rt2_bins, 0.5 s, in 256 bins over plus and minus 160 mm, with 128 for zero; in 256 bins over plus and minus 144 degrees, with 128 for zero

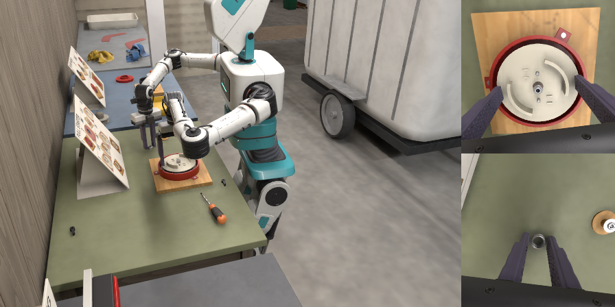R 474 -140 878, 0 0 -100, -90 -44 0, 30. L 359 101 929, 0 0 -100, -98 -21 0, 120. Base. Camera 420 1500 1745, -17 -85 -50, -98 20 0

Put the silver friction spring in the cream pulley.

0 128 128 139 128 128 128 232 129 129 140 128 128 128 95 128 128 128
